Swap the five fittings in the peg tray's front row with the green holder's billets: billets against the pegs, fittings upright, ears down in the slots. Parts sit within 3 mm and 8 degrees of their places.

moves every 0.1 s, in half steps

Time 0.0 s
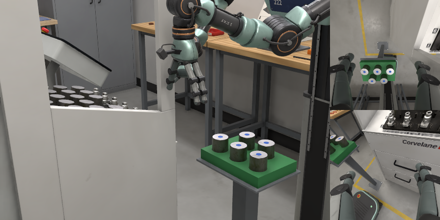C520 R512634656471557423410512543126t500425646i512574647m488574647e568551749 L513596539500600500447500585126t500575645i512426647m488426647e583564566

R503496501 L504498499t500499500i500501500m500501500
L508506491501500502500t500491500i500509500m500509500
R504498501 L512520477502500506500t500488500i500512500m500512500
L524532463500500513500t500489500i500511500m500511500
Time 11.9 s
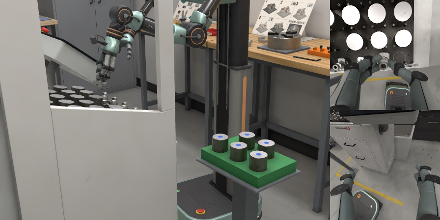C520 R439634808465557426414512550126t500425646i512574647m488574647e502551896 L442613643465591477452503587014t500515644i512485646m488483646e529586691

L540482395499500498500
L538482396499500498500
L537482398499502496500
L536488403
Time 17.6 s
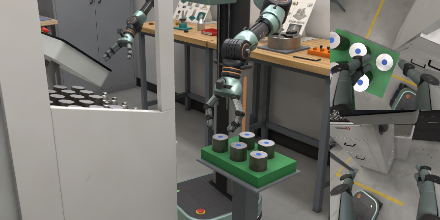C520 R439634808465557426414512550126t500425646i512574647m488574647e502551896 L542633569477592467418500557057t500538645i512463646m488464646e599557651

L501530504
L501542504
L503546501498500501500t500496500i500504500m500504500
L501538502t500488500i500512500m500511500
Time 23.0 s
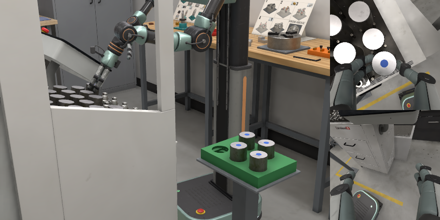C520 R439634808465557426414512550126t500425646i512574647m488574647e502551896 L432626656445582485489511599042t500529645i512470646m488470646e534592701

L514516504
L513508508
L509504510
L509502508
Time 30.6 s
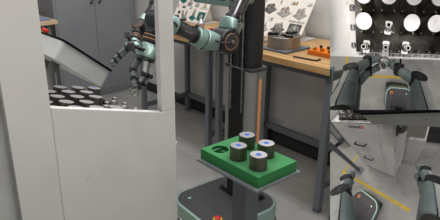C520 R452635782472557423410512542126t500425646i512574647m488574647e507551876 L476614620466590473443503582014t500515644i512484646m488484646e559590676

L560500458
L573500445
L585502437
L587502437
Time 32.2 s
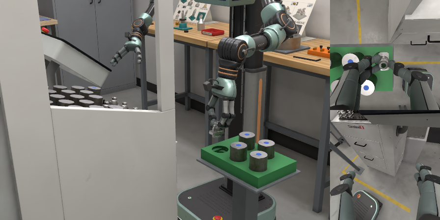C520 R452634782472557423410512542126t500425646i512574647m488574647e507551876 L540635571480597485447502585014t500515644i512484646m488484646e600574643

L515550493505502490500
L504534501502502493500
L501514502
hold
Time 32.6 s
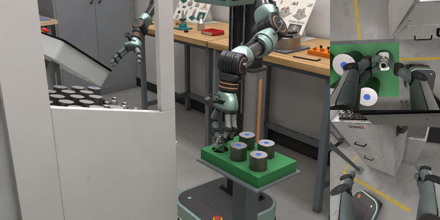C520 R452634782472557423410512542126t500425646i512574647m488574647e507551876 L542644569485598488449503586014t500515644i512484646m488484646e594575643

hold
hold
L503498501
hold
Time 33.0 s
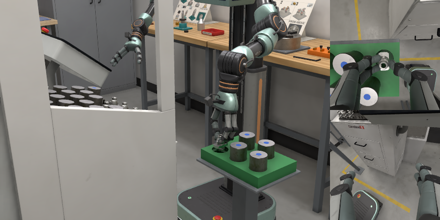C520 R452634782472557423410512542126t500425646i512574647m488574647e507551876 L542644569485598488449503586014t500515644i512484646m488484646e594575643

L501500502502500499500
L503502501
L502506499503500501500
L503508501
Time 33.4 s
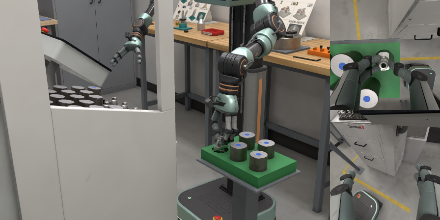C520 R452634782472557423410512542126t500425646i512574647m488574647e507551876 L542645569485598489449501586014t500515644i512484646m488484646e592574643

L501508502
L501508502
L501508502
L501508502
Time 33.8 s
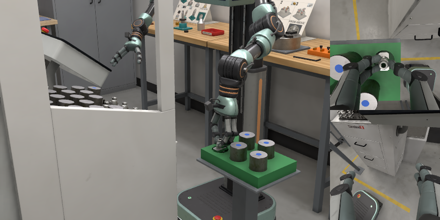C520 R452634782472557423410512542126t500425646i512574647m488574647e507551876 L542647569484598489449501586014t500515644i512484646m488484646e591574643

L503512503
L503516503
L503498501
hold
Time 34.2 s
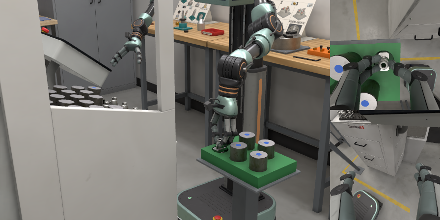C520 R452634782472557423410512542126t500425646i512574647m488574647e507551876 L542647569485598489449502586014t500515644i512484646m488484645e590574643

L504500499
hold
hold
hold
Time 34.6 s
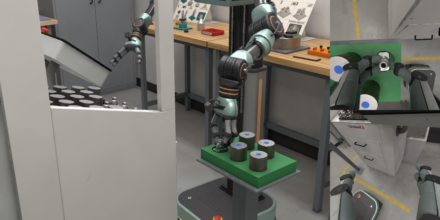C520 R452634782472557423410512542126t500425646i512574647m488574647e507551876 L542648569484598489449501586014t500515644i512484646m488484645e590574643

L503496503
L503502503
L503506503
L503510503
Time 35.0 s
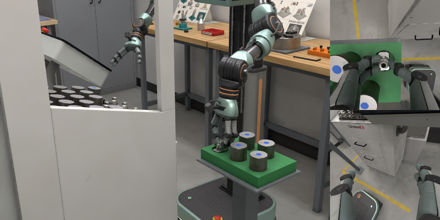C520 R452634782472557423410512542126t500425646i512574647m488574647e507551876 L542649569484598489449501586014t500515644i512484646m488484646e591575643

L503510503
L503506503
hold
hold
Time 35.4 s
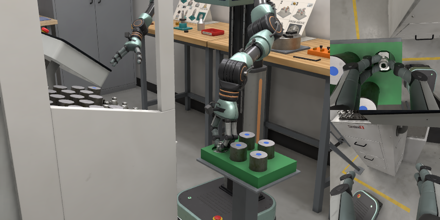C520 R452634782472557423410512542126t500425646i512574647m488574647e507551876 L542650569484598489449501586014t500515644i512484645m488484646e590575643

L503502503
L503504503t500481491i500517493m500517493
Lt500493498i500506498m500506498
Lt500501500i500499500m500499500
Lt500502500i500498500m500498500
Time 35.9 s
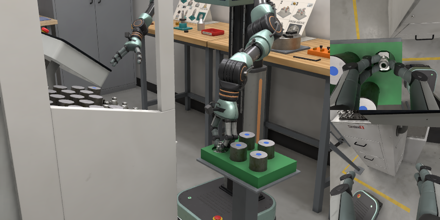C520 R452634782472557423410512542126t500425646i512574647m488574647e507551876 L542650569484598489449502586016t500516645i512483646m488483646e590575643

Lt500503500i500497500m500497500
Lt500503500i500498500m500496500
Li500498500
Lt500503500m500495501
Lm500495501
Lt500504500m500494501
hold
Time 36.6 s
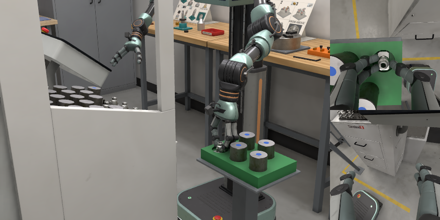C520 R452634782472557423410512542126t500425646i512574647m488574647e507551876 L542651569484598489449501586021t500519643i512479646m488482645e590575643

Lt500504501m500493501
Lt500504502m500493502
L502496499t500505502
L502494499m500492502
L503486501m500492502
L504476501500498500500t500510502i500497500m500488502
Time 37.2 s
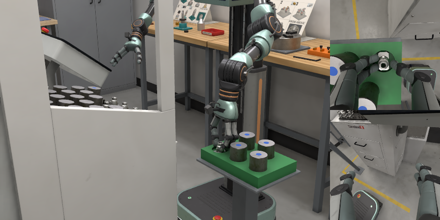C520 R452634782472557423410512542126t500425646i512574647m488574647e507551876 L542650569484598489449501586026t500522644i512479646m488478646e590575643

L504462501497486503500t500517501i500487500m500482500
L503450501494474506500i500485500m500488499
L503442503492470507500m500494500
L511440503492468509500t500503500i500494500m500499500
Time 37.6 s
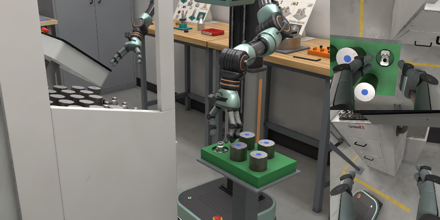C520 R452634782472557423410512542126t500425646i512574647m488574647e507551876 L543640569484597483437503577056t500537646i512466646m488463646e599575644

L529450506492466509500
L545468509492468509500
L558482511490468509500
L562494510492468509500
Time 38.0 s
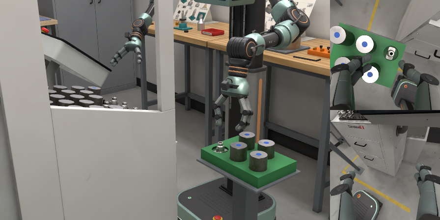C520 R452634782472557423410512542126t500425646i512574647m488574647e507551876 L551633570483595473420503560058t500538646i512463646m488463647e616570644

L560500510492466509500
L554500510492468509500
L540500508494474506500
L529500506495482506500
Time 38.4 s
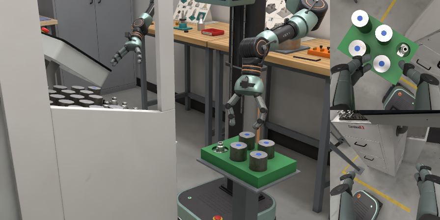C520 R452634782472557423410512542126t500425646i512574647m488574647e507551876 L562633572485592464409501541058t500538646i512463646m488463647e629560643

L516500503497490503500
L505498503
hold
hold
hold
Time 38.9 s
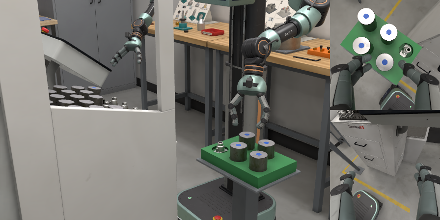C520 R452634782472557423410512542126t500425646i512574647m488574647e507551876 L564633572485591462407500537058t500538646i512463646m488463647e631557643

hold
hold
L501498504
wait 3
L500512500
